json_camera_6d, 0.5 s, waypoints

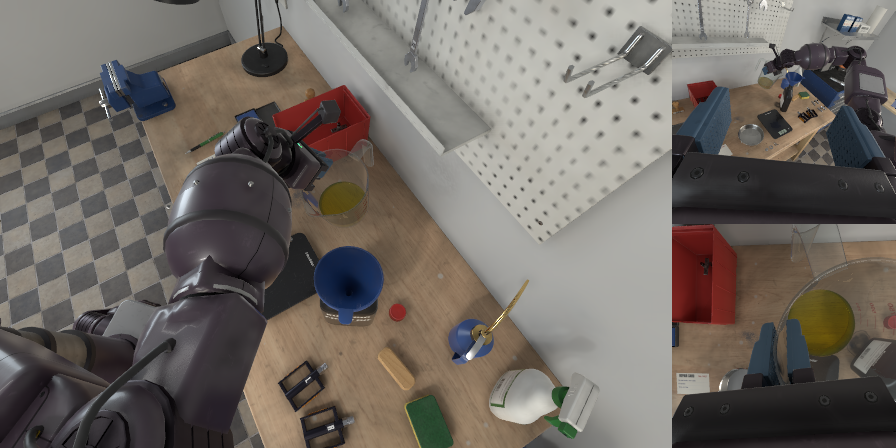R -30 -108 595, 50 -5 86, 64 69 -34, 10. L -696 -349 358, 98 19 -6, -19 84 -51, 94. Camera 814, -4 -44 -90
{"right": {"position": [-0.030, -0.108, 0.595], "rotation": [0.577, -0.723, -0.380, 0.642, 0.690, -0.336], "gripper": 0.010}, "left": {"position": [-0.696, -0.349, 0.358], "rotation": [0.049, -0.514, -0.856, -0.194, 0.836, -0.513], "gripper": 0.094}}

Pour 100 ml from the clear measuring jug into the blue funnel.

{"right": {"position": [-0.032, -0.098, 0.524], "rotation": [0.348, -0.761, -0.548, 0.849, 0.504, -0.159], "gripper": 0.000}, "left": {"position": [-0.696, -0.349, 0.359], "rotation": [0.052, -0.519, -0.853, -0.189, 0.834, -0.519], "gripper": 0.094}}
